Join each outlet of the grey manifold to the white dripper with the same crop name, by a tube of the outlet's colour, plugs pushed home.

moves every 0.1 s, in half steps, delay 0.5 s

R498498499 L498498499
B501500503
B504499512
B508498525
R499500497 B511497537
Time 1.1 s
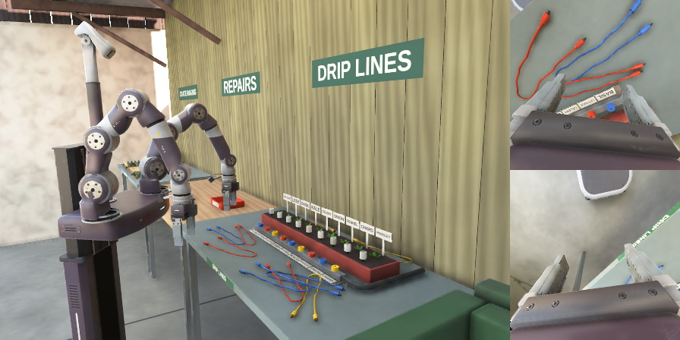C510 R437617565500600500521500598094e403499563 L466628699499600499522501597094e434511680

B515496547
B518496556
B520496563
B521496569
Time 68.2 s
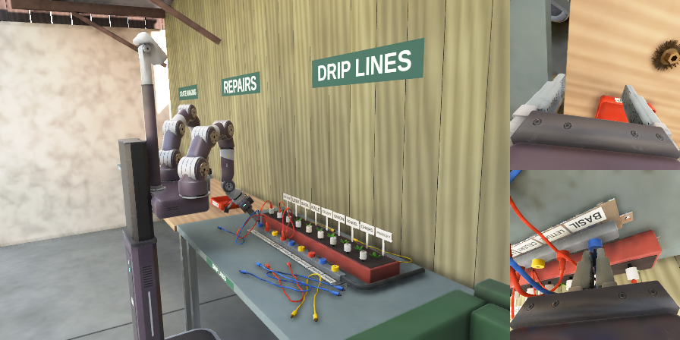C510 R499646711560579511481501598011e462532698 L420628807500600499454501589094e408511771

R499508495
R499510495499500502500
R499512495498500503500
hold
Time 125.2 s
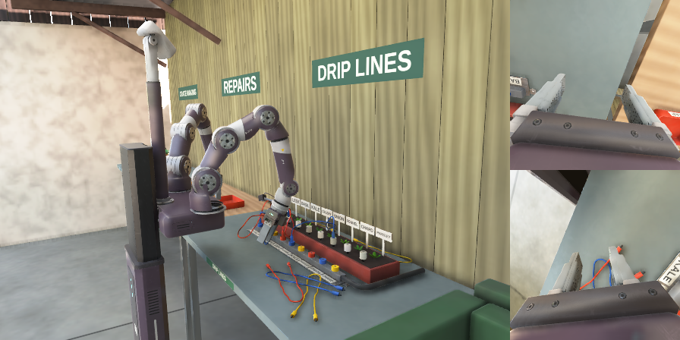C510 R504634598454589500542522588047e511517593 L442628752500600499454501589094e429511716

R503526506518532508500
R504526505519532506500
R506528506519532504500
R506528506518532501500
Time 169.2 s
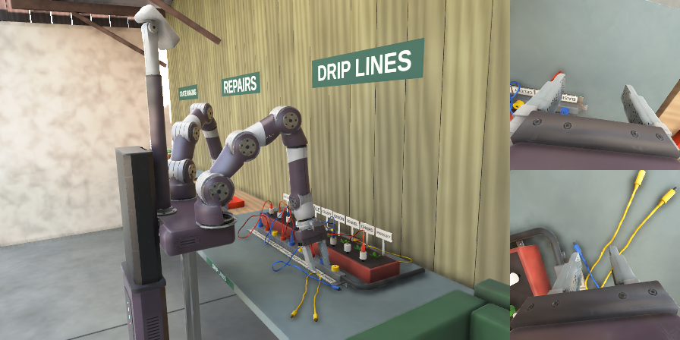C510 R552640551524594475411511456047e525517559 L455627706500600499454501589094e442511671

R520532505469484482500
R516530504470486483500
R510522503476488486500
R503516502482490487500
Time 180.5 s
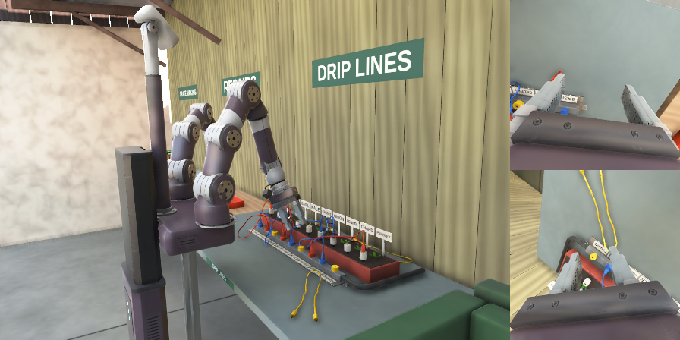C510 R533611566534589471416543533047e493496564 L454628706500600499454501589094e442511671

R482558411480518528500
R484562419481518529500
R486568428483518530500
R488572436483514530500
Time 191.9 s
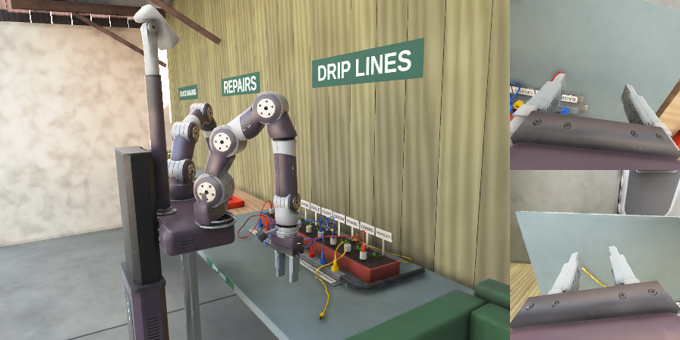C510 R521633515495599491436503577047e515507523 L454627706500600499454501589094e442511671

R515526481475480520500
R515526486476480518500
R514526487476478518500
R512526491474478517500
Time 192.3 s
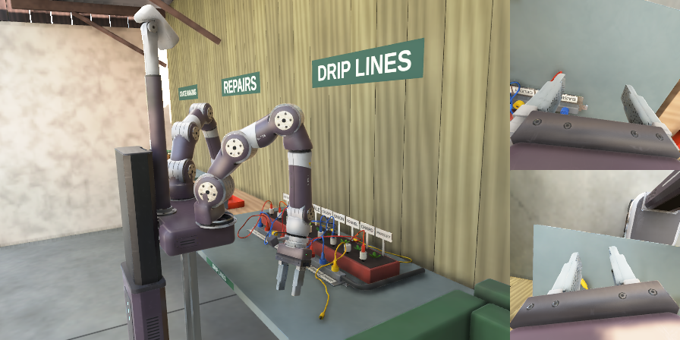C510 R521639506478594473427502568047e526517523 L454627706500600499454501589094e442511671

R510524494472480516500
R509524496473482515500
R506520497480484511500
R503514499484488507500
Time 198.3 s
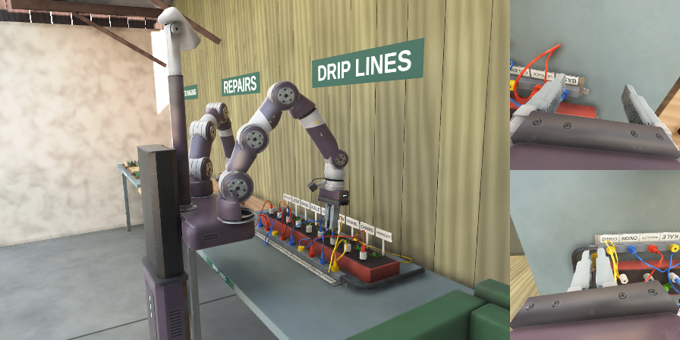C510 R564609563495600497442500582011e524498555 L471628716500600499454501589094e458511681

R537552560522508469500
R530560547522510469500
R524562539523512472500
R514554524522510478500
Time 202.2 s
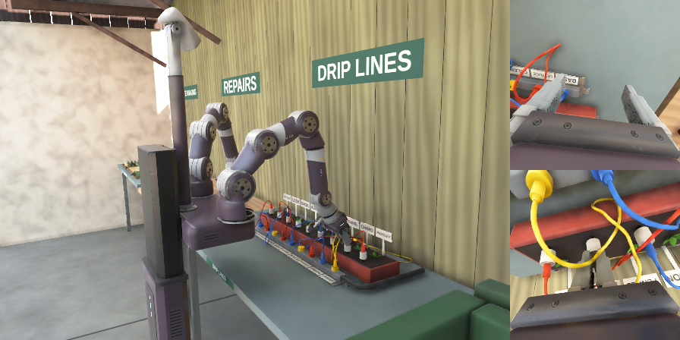C510 R584637597547584527456496590011e541521573 L471628716500600499454501589094e458511680

hold
hold
hold
hold
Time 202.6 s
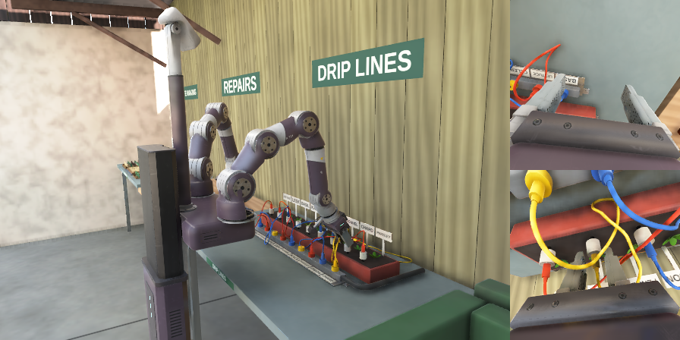C510 R584637597547584527456496590032e541521574 L471628716500600499454501589094e458511680

hold
hold
R499498497
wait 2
R504486500500500493491
R511474504500500488500
R513470505501500487500
R513472505500500488500
R508482502500500493500
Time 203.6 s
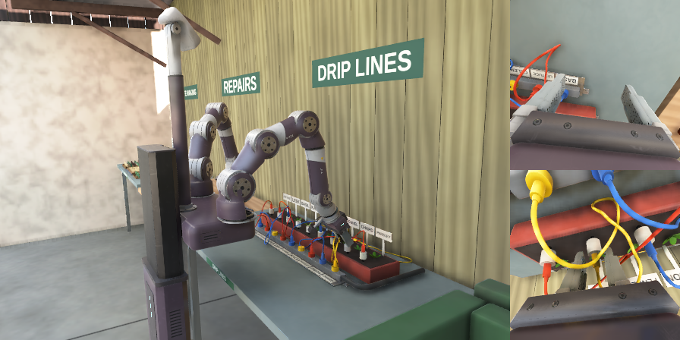C510 R584637597547584527456495590032e541521573 L471628716500600499454501589094e458511680

hold
hold
R499500497501500498477
hold
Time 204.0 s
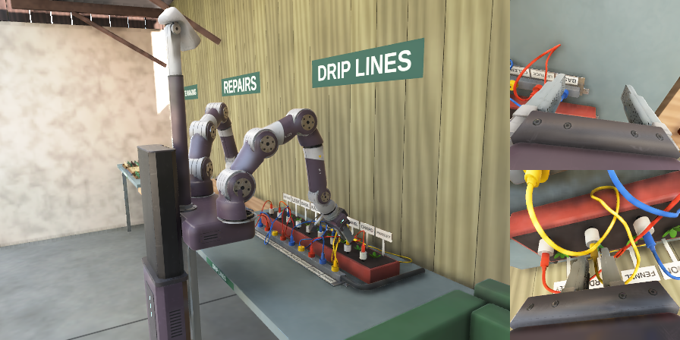C510 R586632598553581527456498590023e539519574 L471628716500600499454501589094e458511680

R498498499500500500500
hold
hold
hold
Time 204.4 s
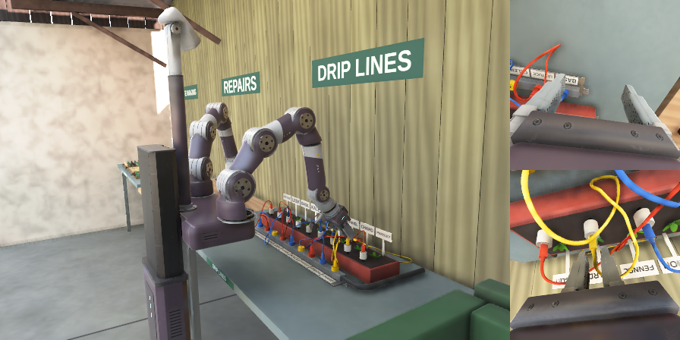C510 R588630599555579527456500590023e538518574 L471628716500600499454501589094e458511680

R498506499499500502500
R497514498
R495522497498500503500
R495528497498500508500
R495534497497500510500
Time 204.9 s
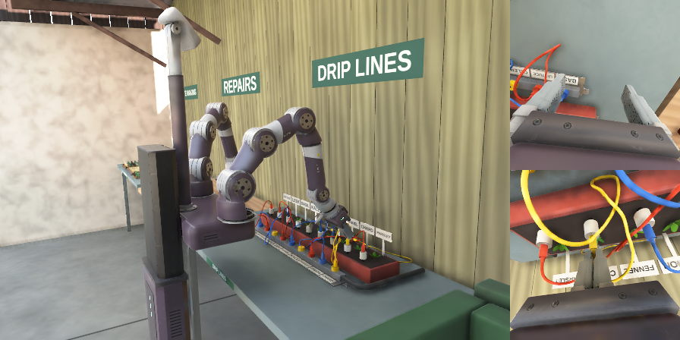C510 R588630599555579527456500590006e538518574 L471628716500600499454501589094e458511680

R496538495
R496538495
hold
hold
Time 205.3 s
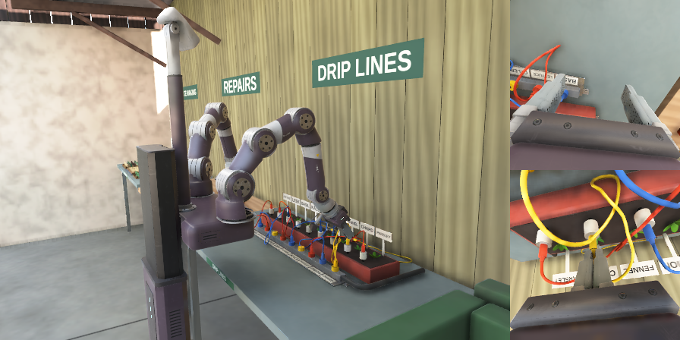C510 R588630599556578527456501590006e539519574 L470628716500600499454501589094e458511681

R499520497499500506500
R501506498501500503500
R501500498503500499500
R503496499
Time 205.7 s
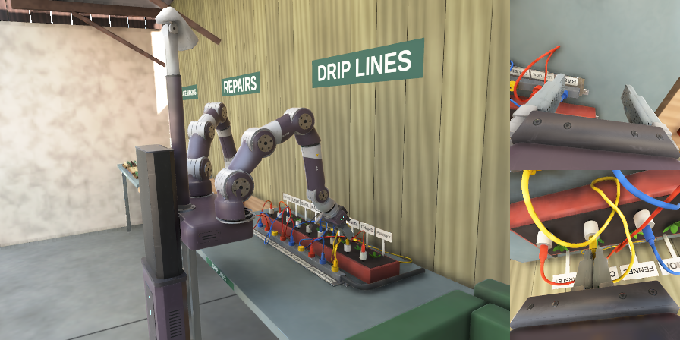C510 R587630599556579527456501590006e539519574 L470628716500600499454501589094e458511681

R501498498
R501500498500500500526
hold
hold
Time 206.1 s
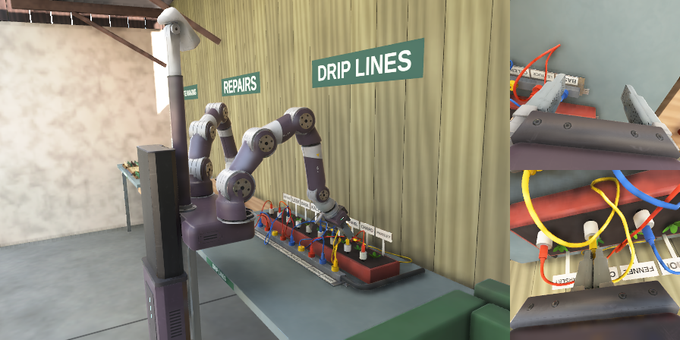C510 R587630599555579527456500590006e538519574 L471628716500600499454501589094e458512680

R499498497501500498500
hold
hold
hold
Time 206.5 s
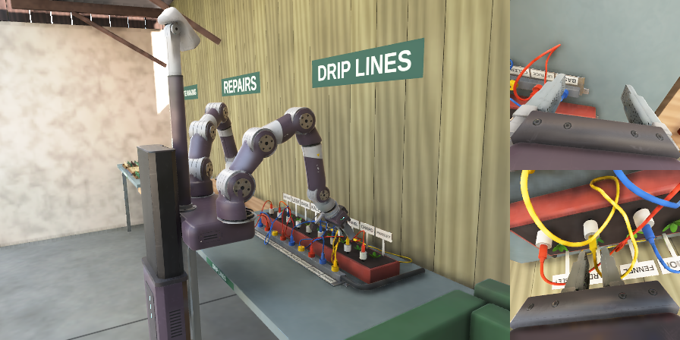C510 R588630599555579527456500590032e539518574 L471628716500600499454501589094e458511680

R498496499503508506500 L492492493497490501460
R499490497507518511500 L483484490492480502460
R503482495510524515500 L463478484489474503460
R504478493511526518500 L442474476488470505479
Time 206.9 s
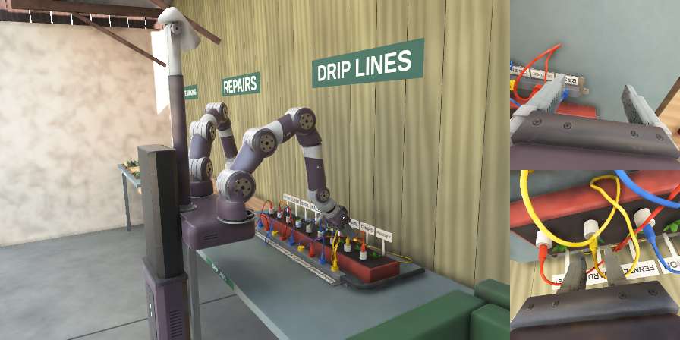C510 R588630599555579527456500590032e539519574 L471628716500600499454501589094e458511680

R508472491511528518500 L428472473488468505500
R511468488512530516500 L423474470488468505500
R516464488510532515500 L429480471488468505500
R517462487510532515500 L440488475488470505500
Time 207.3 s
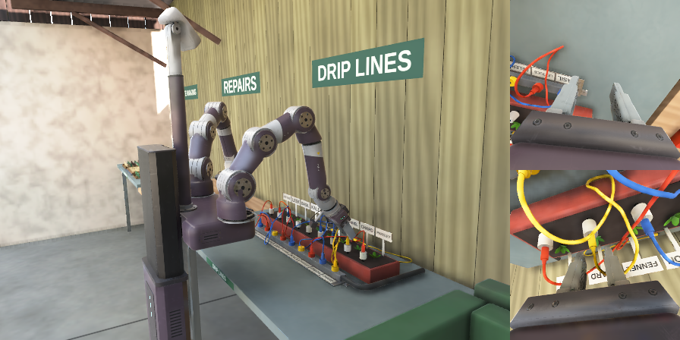C510 R588629599553581525464494593032e538517574 L468625715499600495445504584041e457510680

R519460488510530515500 L462496485488476505500
R523456488511530513500 L482500492491482504500
R524454486510532510500 L493500496496490502500
R526452483508534509500
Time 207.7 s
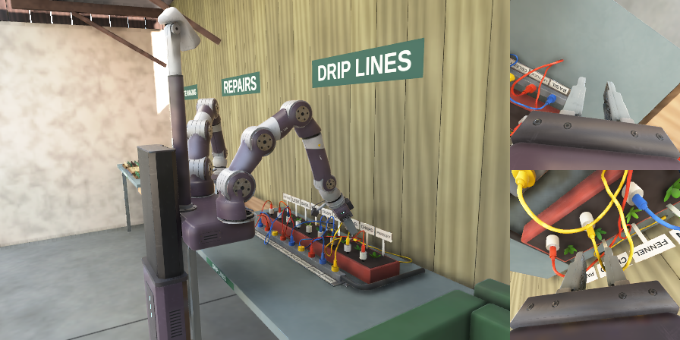C510 R590624597547586521487483598032e535513571 L453620709499599485426509567032e448506677

R523456481507534511500
R522462482509532512500
R521466484509532512500
R520468486507532511500 L499500497
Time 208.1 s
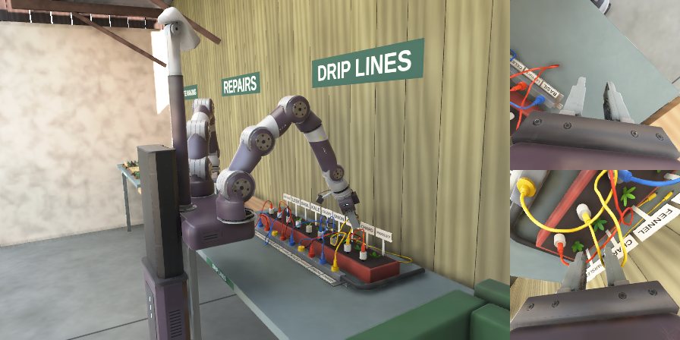C510 R593617594540590517513476596031e533509569 L446619707499598478416511553032e444506678

R517472487507532511500
R514478487506534513500
R510488490506532513500
R508494493506530513500
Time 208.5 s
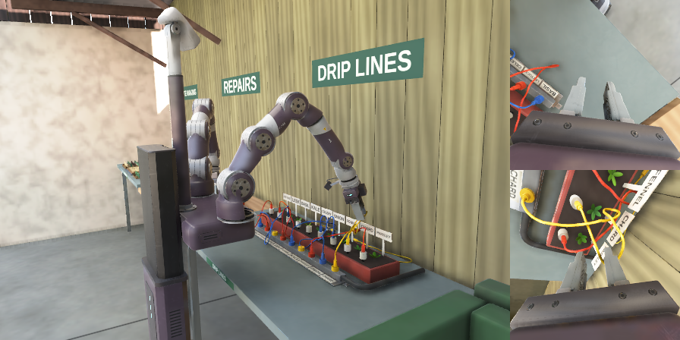C510 R597609591533593513539474588031e532506566 L446619706499598478416511553032e444506678

R505500496506526510500
R502500497505520507500
hold
R499500497502502501500
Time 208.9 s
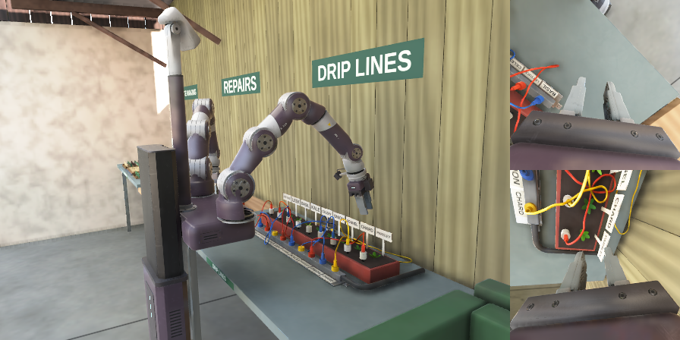C510 R601603589527596510562474574032e533506565 L446619706499598478416511553032e444506678

hold
R499498497
hold
hold
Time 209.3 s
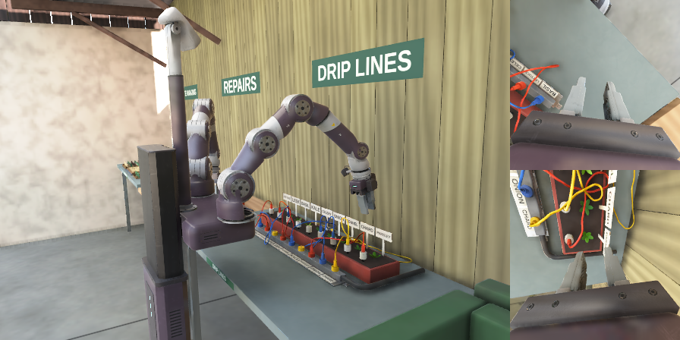C510 R602604589521597510576477561032e536508565 L446619706499598478416511553032e444506678

L498496496
hold
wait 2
B504501500
B515502500
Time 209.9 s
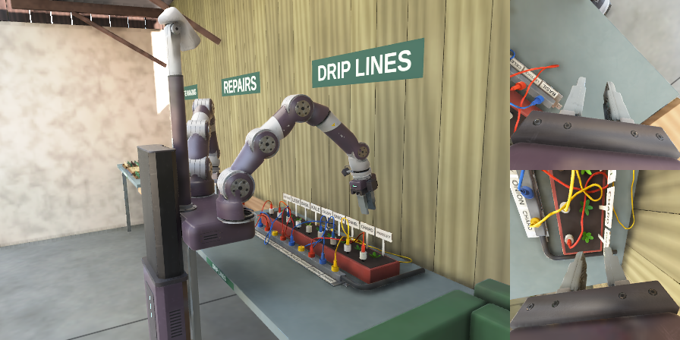C510 R602604588521597510576477561032e536508564 L446619706499598478416511553032e444506678

B530504500
B542506500
B548507500
B547507500
B540506500
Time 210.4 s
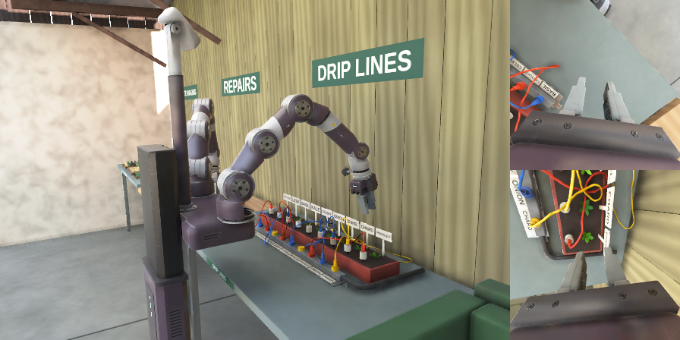C510 R602603589521597510576477561032e536508565 L446619706499598478416511553032e444506678

R491494492500500500500 B527504500
B512502500
hold
hold
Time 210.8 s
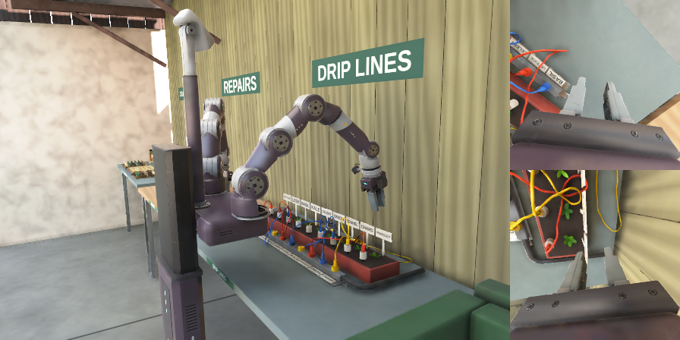C510 R616604599521597510576477561032e550508575 L460619716499598478416511553032e458506688

hold
hold
hold
hold
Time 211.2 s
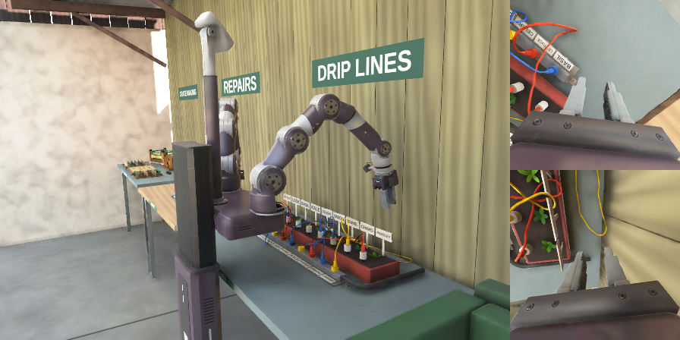C510 R627604607521597510576478561032e560507582 L471619724499597478416511553032e468506695

hold
hold
hold
R504516500499500502500
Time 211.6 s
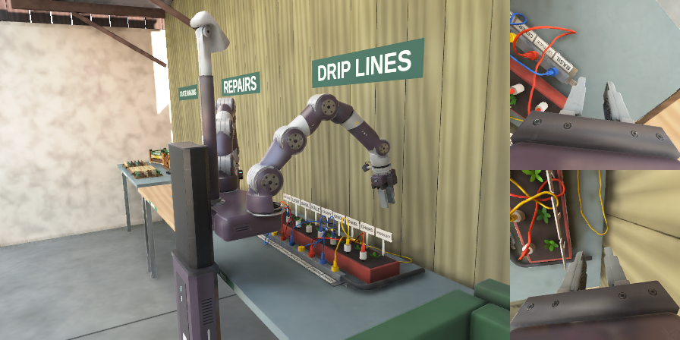C510 R626604606521597510576477561032e560508582 L470619723499598478416511553032e468506696

R508536502498500503500
R513562505497500505500
R516580504497500510500
R512592502494500515500
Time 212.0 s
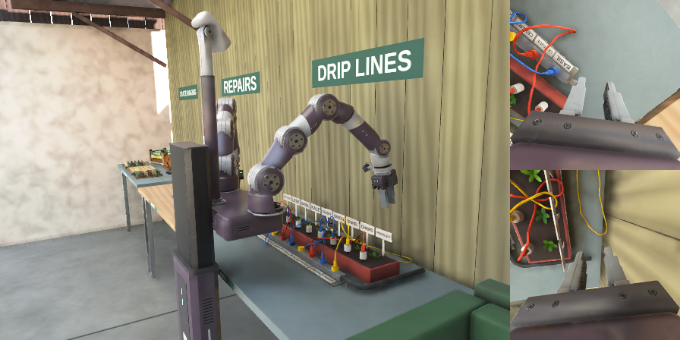C510 R626604606521597510576477561032e560508582 L470619724499598478416511553032e468506696

R504596500492500518497
R497594498492500518500
R493588496491500516500
R493580496494500510500
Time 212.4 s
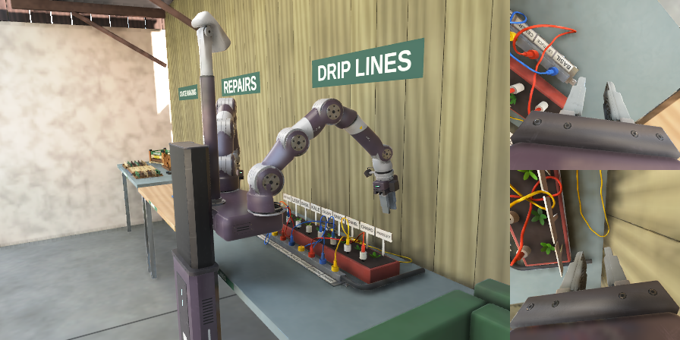C510 R628612607518598508577481561032e565514584 L470619724499598478416511553032e468506696

R495574497
R497568498500500500500
R498564499
R498548499
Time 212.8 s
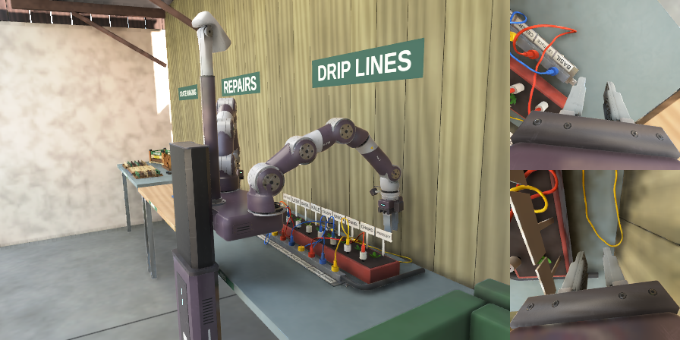C510 R630633607504600503578495562029e576531588 L470619724499598478416511553032e468506696

R499530497
R499514497
hold
R498498499
